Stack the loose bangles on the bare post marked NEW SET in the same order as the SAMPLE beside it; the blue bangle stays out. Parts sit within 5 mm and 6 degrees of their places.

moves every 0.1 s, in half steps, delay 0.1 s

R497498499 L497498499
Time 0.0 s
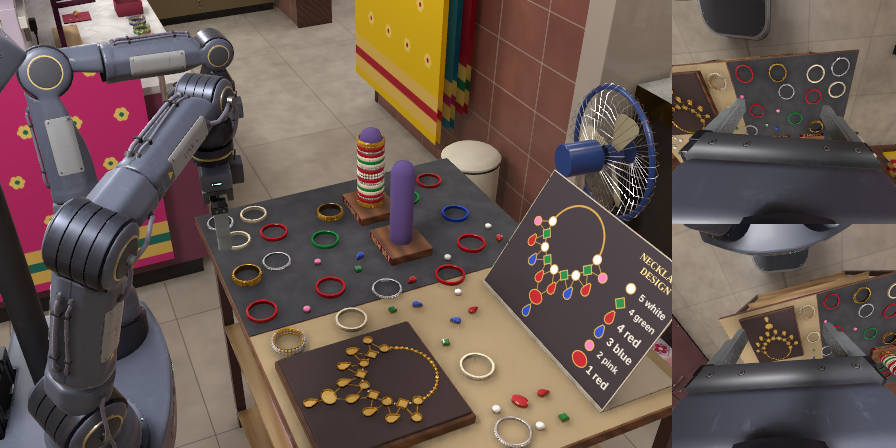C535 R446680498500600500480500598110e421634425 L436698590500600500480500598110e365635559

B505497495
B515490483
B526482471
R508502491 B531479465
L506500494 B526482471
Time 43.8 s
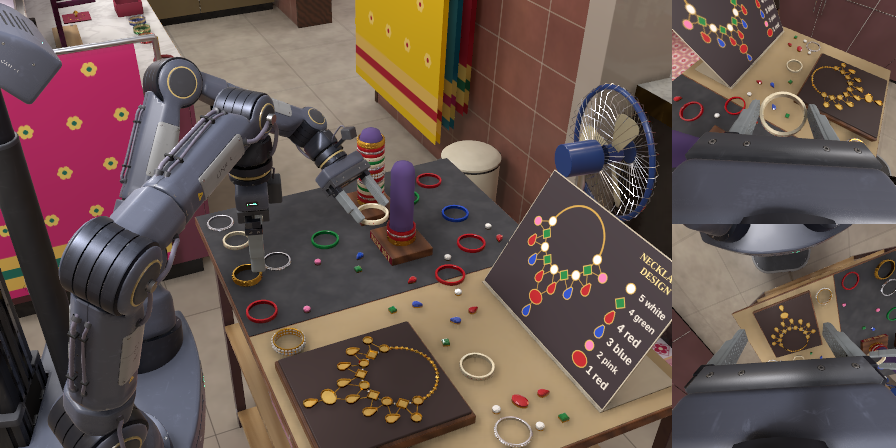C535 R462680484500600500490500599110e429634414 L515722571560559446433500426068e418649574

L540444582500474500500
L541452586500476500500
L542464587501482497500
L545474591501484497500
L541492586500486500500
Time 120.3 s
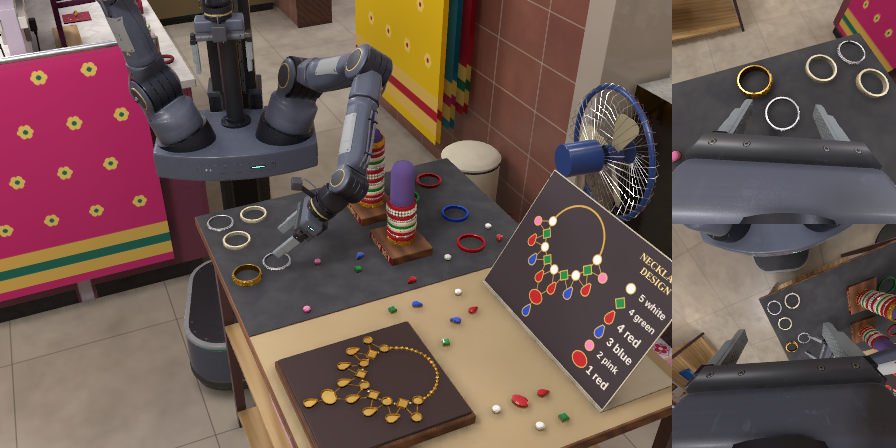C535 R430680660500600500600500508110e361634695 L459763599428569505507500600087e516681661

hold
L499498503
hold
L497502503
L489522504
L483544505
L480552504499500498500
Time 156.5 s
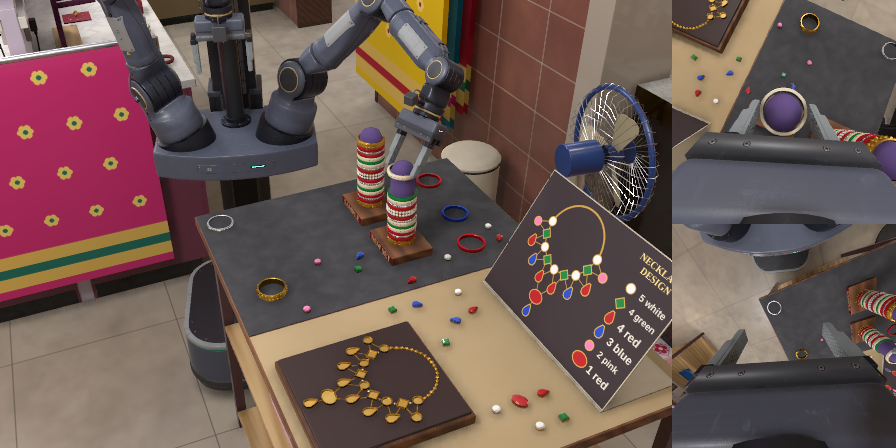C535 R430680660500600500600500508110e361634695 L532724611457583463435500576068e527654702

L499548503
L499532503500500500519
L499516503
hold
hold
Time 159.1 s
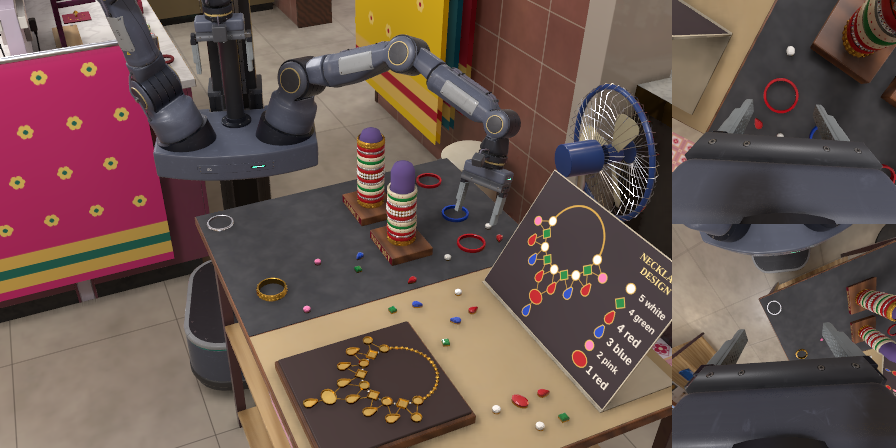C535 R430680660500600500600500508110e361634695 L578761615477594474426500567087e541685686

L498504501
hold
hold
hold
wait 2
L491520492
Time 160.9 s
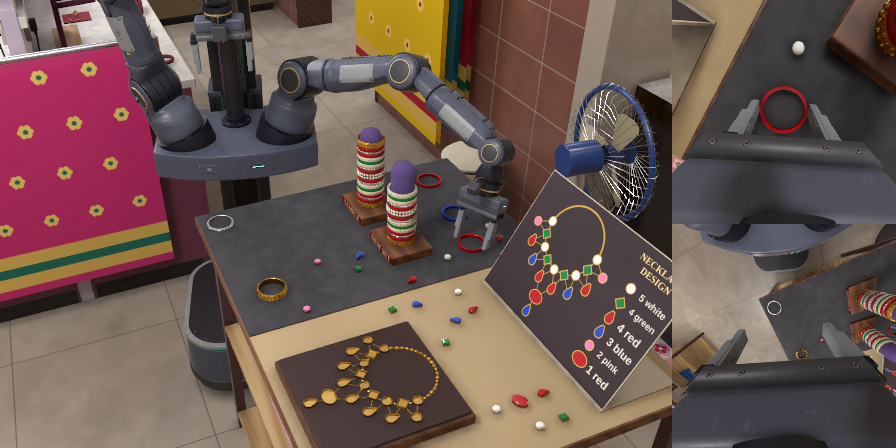C535 R430680660500600500600500508110e361634695 L576776611477594475425500566070e542694682

L498496501
L496492501500500500500
L498470501
L498446501
L494422502
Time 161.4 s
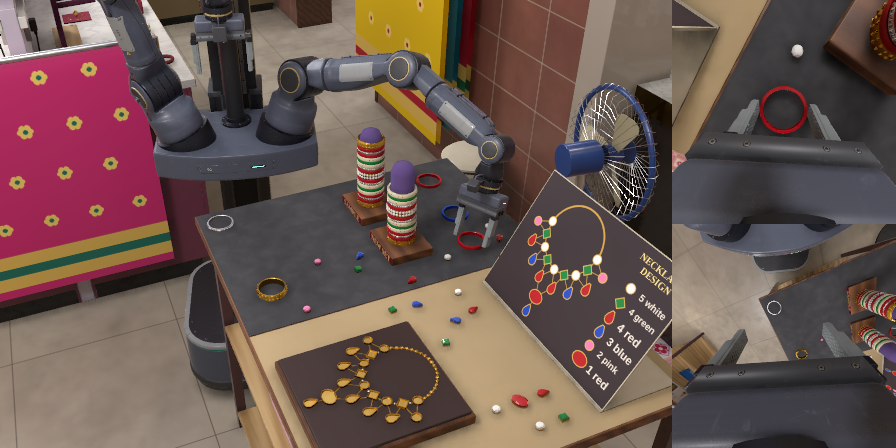C535 R430680660500600500600500508110e361634695 L576773611477594475425500566070e541692682

L487408504
L480396502
L471396503
L467394502e479446519
L461396502
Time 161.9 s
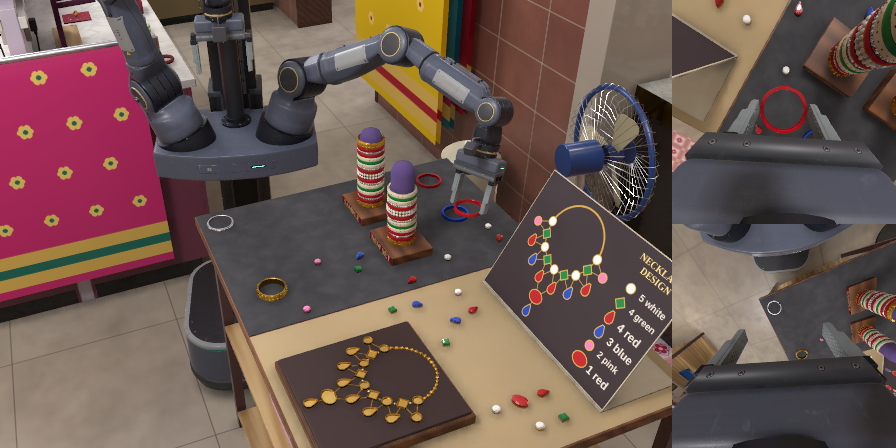C535 R430680660500600500600500508110e361634695 L571747611478594474425500566070e537678685

L455402504500504500500
L449402503500508500500
L444408503500512500500
L435410501501518502500
L426420504501522502500
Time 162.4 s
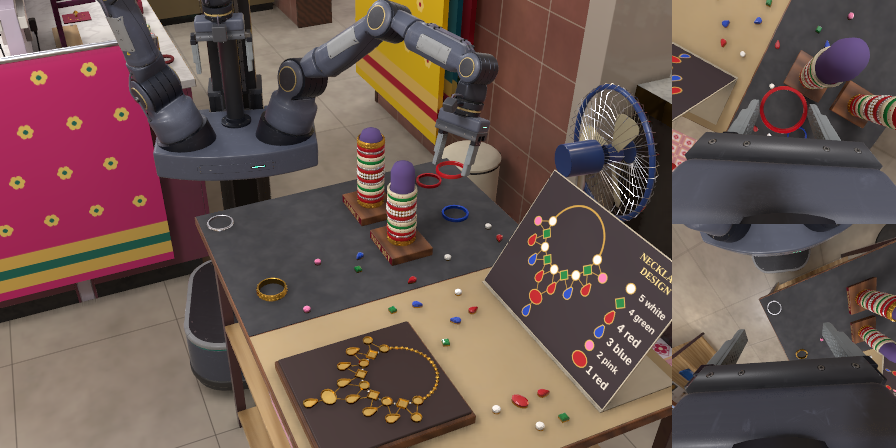C535 R430680660500600500600500508110e361634695 L558721611476594476430501571070e529663690

L418434505500524500500
L411458503500520500500
L413484502500516500500
L430504503500510500500
L451510503
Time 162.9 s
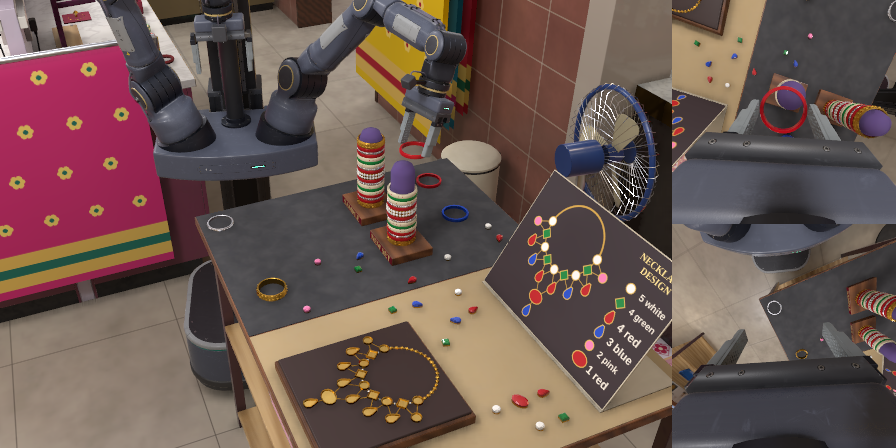C535 R430680660500600500600500508110e361634695 L537710611472594481444500583070e521654694

L473508502501502502500
hold
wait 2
L497498503
hold
hold
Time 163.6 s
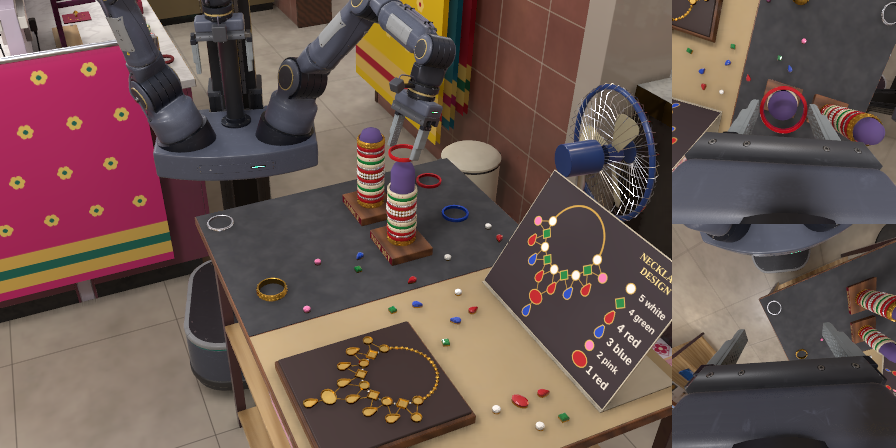C535 R430680660500600500600500508110e361634695 L532712611471594481445500583070e520652695

hold
L498518501499500498500
L498538501
L499548503e513510502
L499548503
L499552503
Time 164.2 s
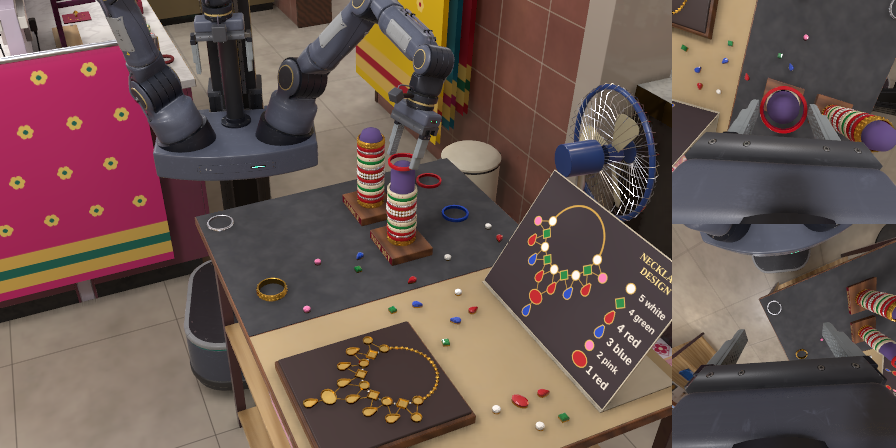C535 R430680660500600500600500508110e361634695 L532719611472594481445500583070e521653695

L496554501
L496550501
L499540503498500501517
L499520503
L499506503
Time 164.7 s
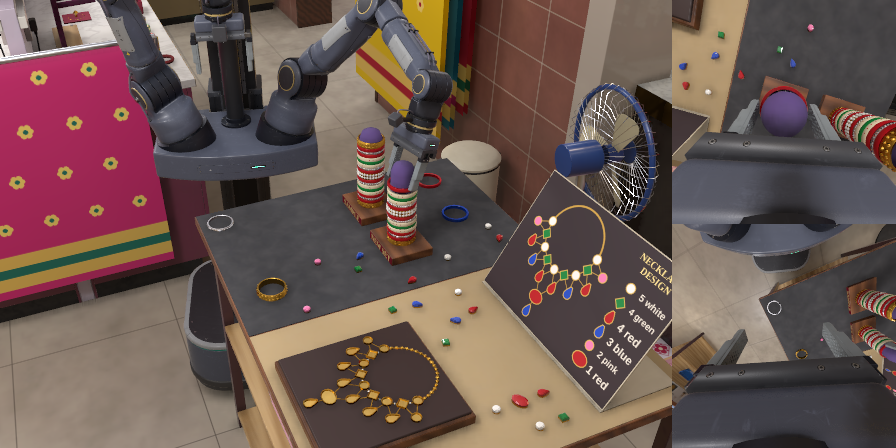C535 R430680660500600500600500508110e361634695 L532733611472594481445500583070e524656694

hold
hold
hold
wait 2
L504474507
L509450510
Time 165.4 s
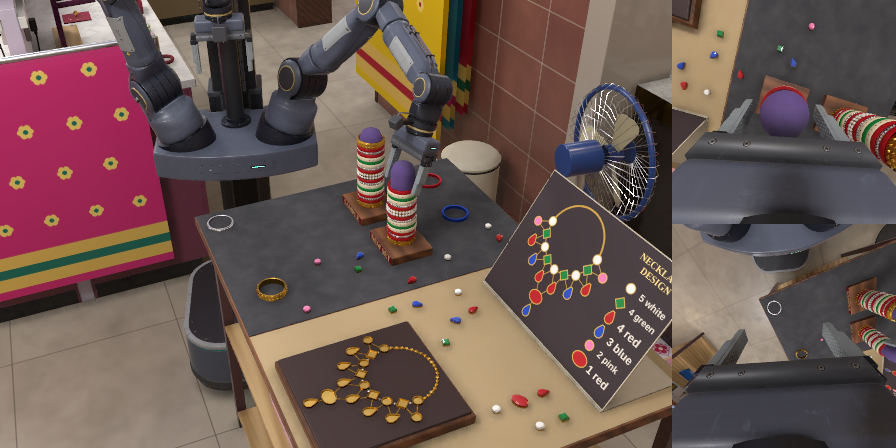C535 R430680660500600500600500508110e361634695 L532734611472594481445500583087e524656694

L500430506500502500500
L480430498501504502500
L446452481499508503500
L413476469497512505500
L396496468497514505500
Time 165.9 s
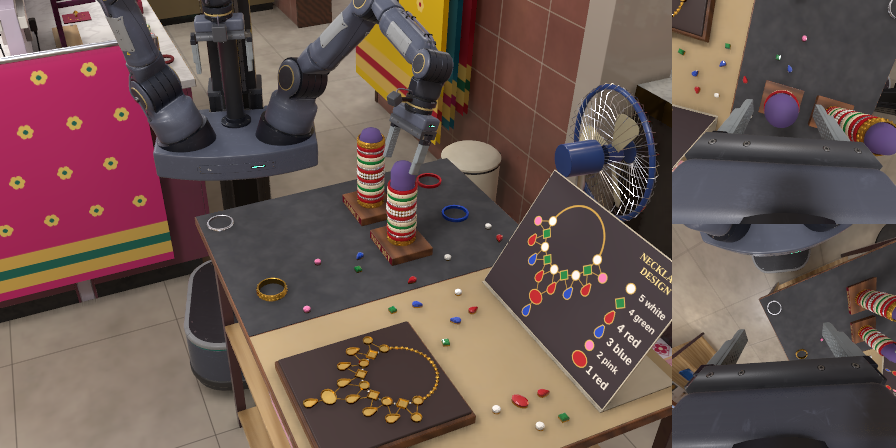C535 R430680660500600500600500508110e361634695 L529719610470593481448500585087e521652695

L394506475495514506500e488500483
L390512482496516508500e493502483
L390516488495520510500
L391518494495524512500
L390522503495526512500
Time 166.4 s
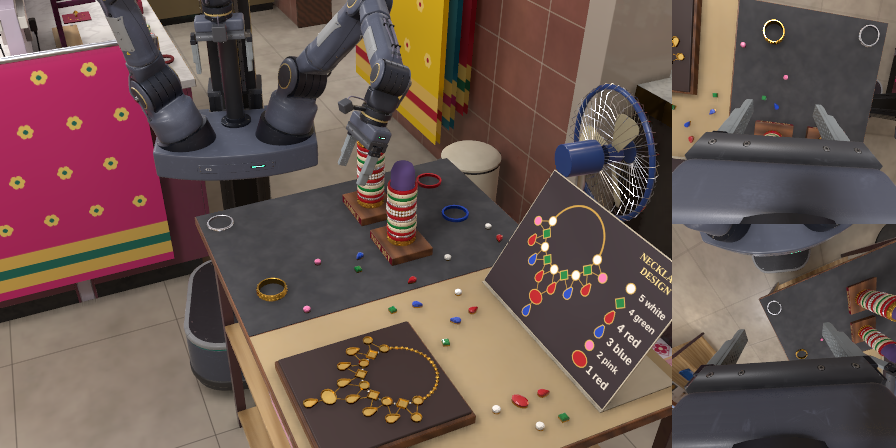C535 R430680660500600500600500508110e361634695 L500721604461591483461500592087e517652690

L390528509496528514500
L394530516496528514500
L394534523497530516500
L398534530498530515500e506526471
L401538537498532515500
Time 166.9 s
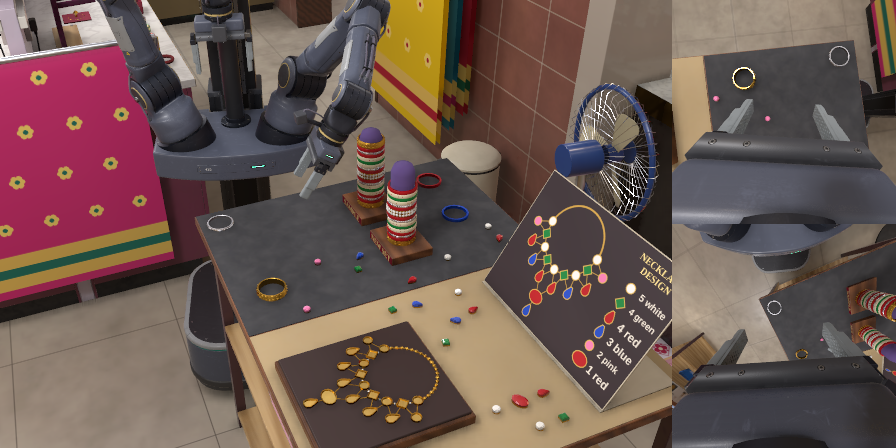C535 R430680660500600500600500508110e361634695 L471729606447584493486500599087e516655684

L404540542498530515500
L410540547500526515500
L414544552502524512500
L419546555502522512500
L420548560501520510500
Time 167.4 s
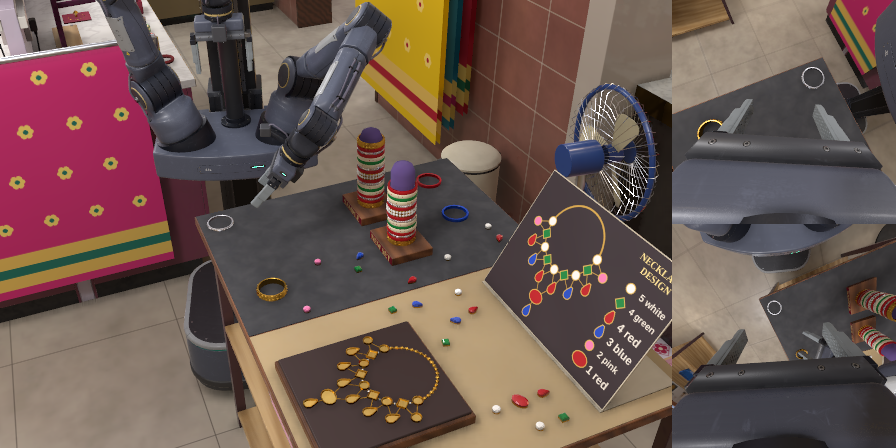C535 R430680660500600500600500508110e361634695 L446741618436577508513500599087e516662676

L426550565500518508500
L430552566502516508500e494534466
L438554563502512506500e494538466
L448552554501510504500
L463544541501508504500
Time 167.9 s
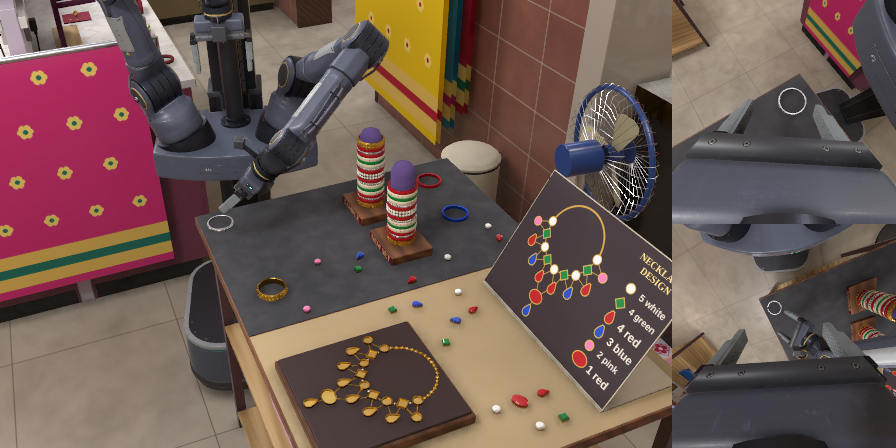C535 R430680660500600500600500508110e361634695 L426755634433571520529500596087e514670667

L477534528
L490518516501502502500
L495506506
hold
hold
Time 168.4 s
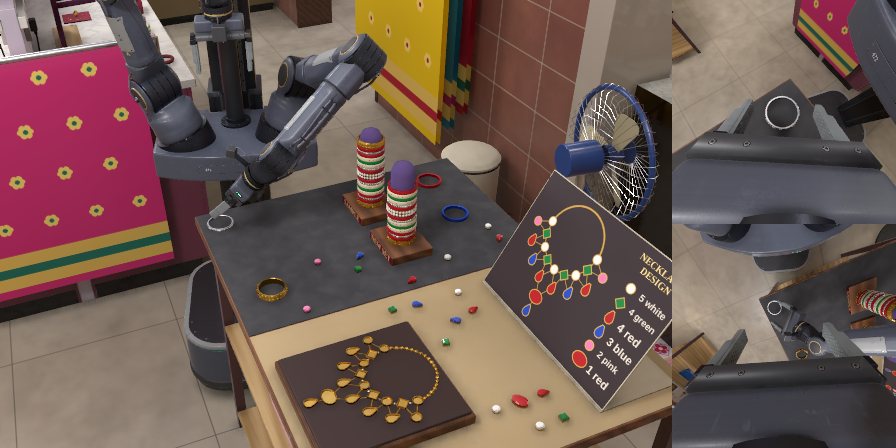C535 R430680660500600500600500508110e361634695 L421763641432570524533500594087e512675662

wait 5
L501500502
L503500501
hold
hold
hold
L489522505
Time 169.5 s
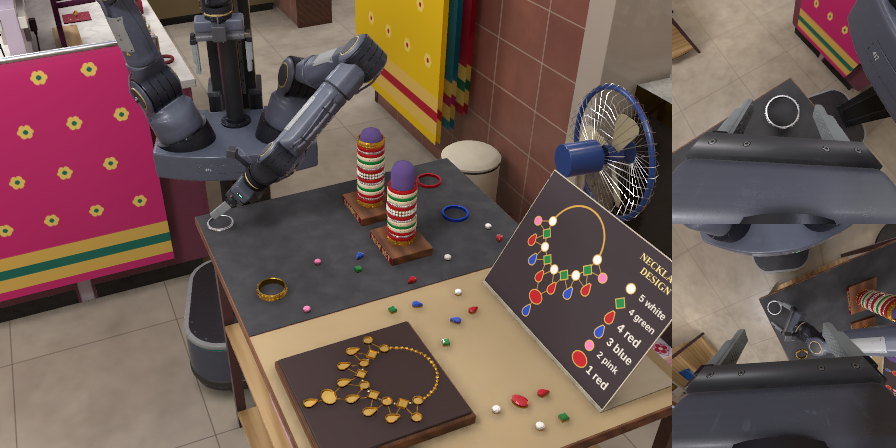C535 R430680660500600500600500508110e361634695 L421763640432570524533500594087e512676662

L480546508
L480554508
L485548507498498501479
L494532506
L497514505
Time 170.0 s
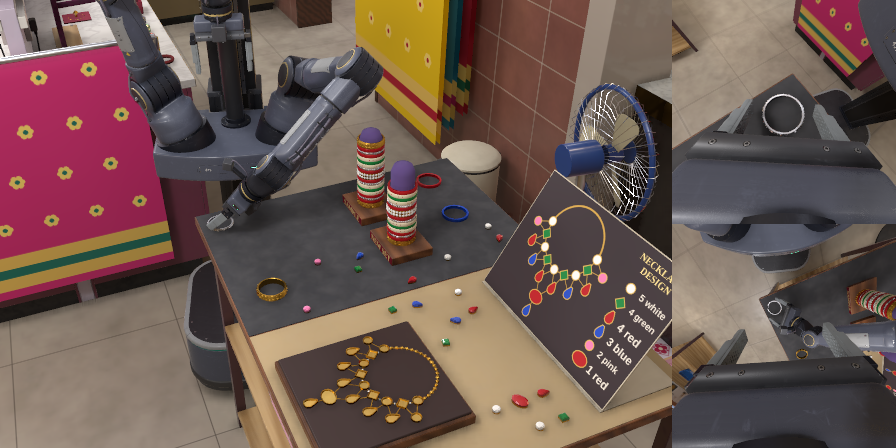C535 R430680660500600500600500508110e361634695 L417774642432569523532500595087e510683657

hold
hold
hold
L500500500
hold
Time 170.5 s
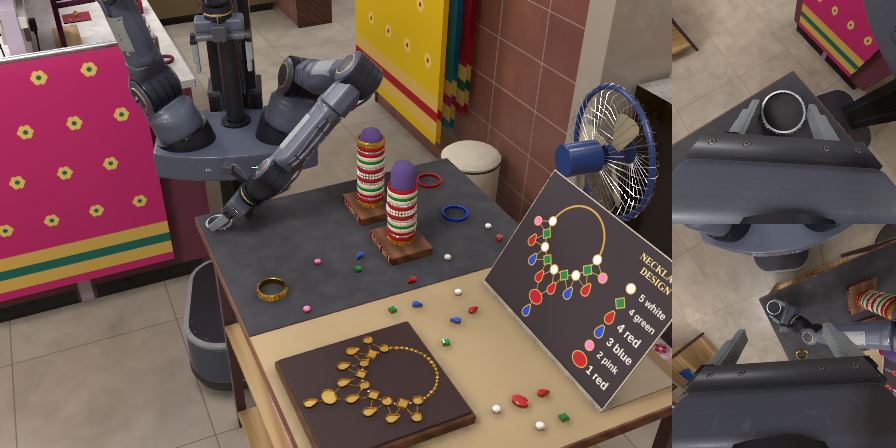C535 R430680660500600500600500508110e361634695 L417776642432569523532501595068e510684657

hold
L499498503
L499492503
L501470502
L504446501
L516424497499496498500
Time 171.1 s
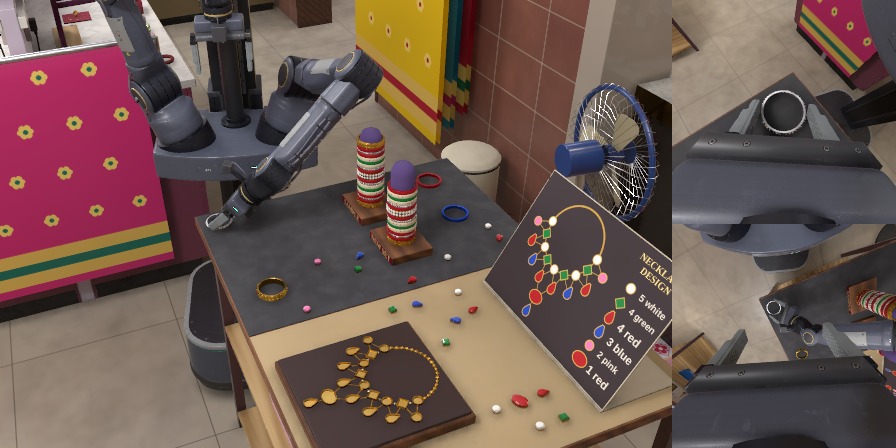C535 R430680660500600500600500508110e361634695 L417773642432569523532500595068e510682658

L529412493500490500500e527440552
L551414488500486500500e541446565
L571422484500484500500
L581428479500482500500
L587434477501480502500
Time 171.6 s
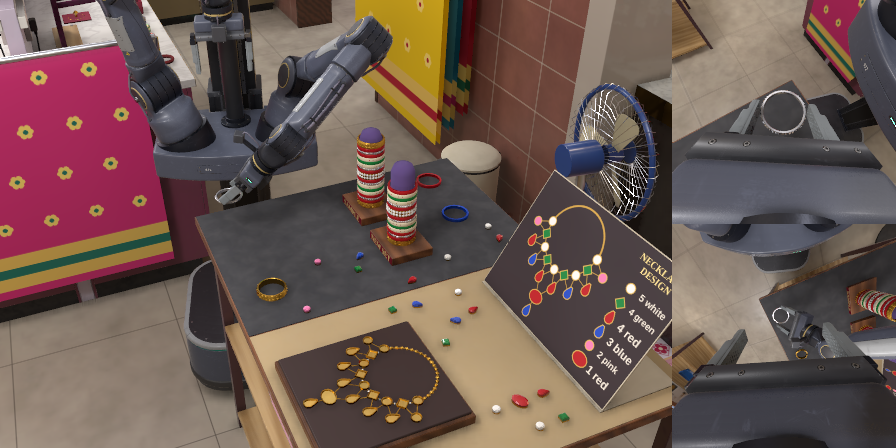C535 R430680660500600500600500508110e361634695 L428752639430570516522501597068e517666673

L589442476501476502500
L593444475500472500500
L595448475500470500500
L595452475500468500500
L597454474502466499500e503474562
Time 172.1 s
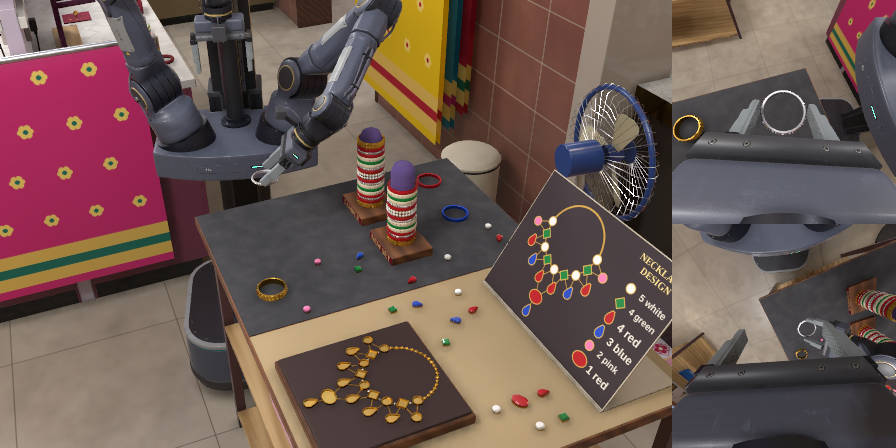C535 R430680660500600500600500508110e361634695 L453736632428570498498501600068e523655694

L599454473500464500500e500476559
L599456473500464500500
L600458473500464500500
L603460474500466500500
L601460475500470500500
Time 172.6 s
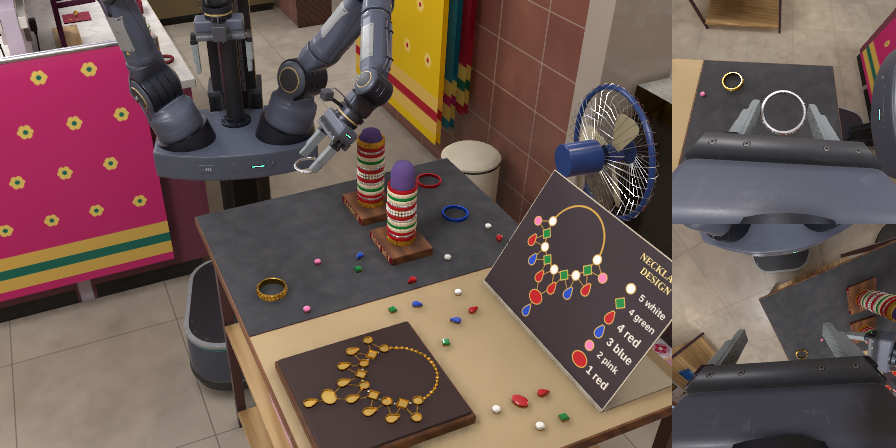C535 R430680660500600500600500508110e361634695 L481724624433570475466500594068e522648709

L604462472500472500500
L602464472500474500500
L605468474500476500500
L603470474499480498500e523520493
L597476474499486498500
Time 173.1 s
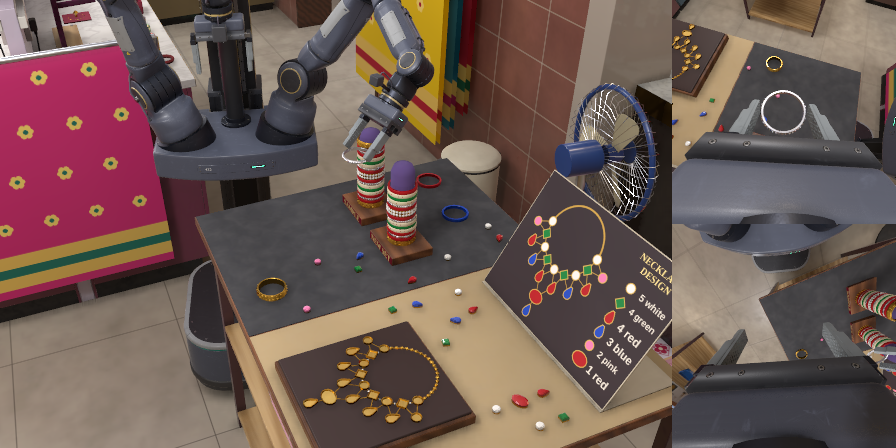C535 R430680660500600500600500508110e361634695 L509714617441569459443500582068e523648712

L588484479500488500500
L570492482500490500500
L549500489
L524500495499496498500
hold
